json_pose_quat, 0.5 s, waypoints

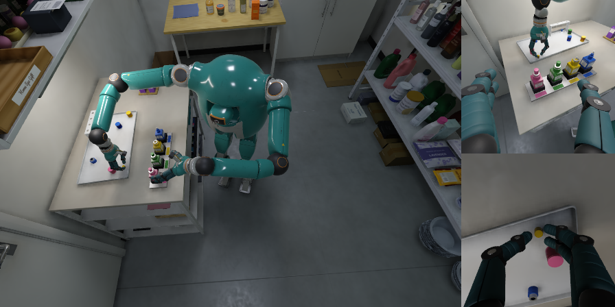R 474 -472 886, 6 2 -100, 97 22 6, 18, tips 0 -18 145, 12 17 147, -12 17 146. L 478 -147 1064, 0 -88 -47, -100 4 -7, 126, tips 0 75 145, 12 -74 147, -12 -74 147. Base. Camera 793 305 1874, -48 -21 -85, -32 95 -5
{"right": {"position": [0.474, -0.472, 0.886], "rotation": [0.018, 0.623, 0.781, 0.026], "gripper": 0.018, "thumb": [0.000, -0.018, 0.145], "index": [0.012, 0.017, 0.147], "middle": [-0.012, 0.017, 0.146]}, "left": {"position": [0.478, -0.147, 1.064], "rotation": [0.351, 0.578, -0.632, 0.380], "gripper": 0.126, "thumb": [0.000, 0.075, 0.145], "index": [0.012, -0.074, 0.147], "middle": [-0.012, -0.074, 0.147]}, "base": [0.000, 0.000, 0.000]}

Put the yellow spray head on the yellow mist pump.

{"right": {"position": [0.472, -0.472, 0.873], "rotation": [0.014, 0.629, 0.777, 0.025], "middle": [-0.012, 0.017, 0.147]}, "left": {"position": [0.479, -0.147, 1.064], "thumb": [0.000, 0.074, 0.146]}}
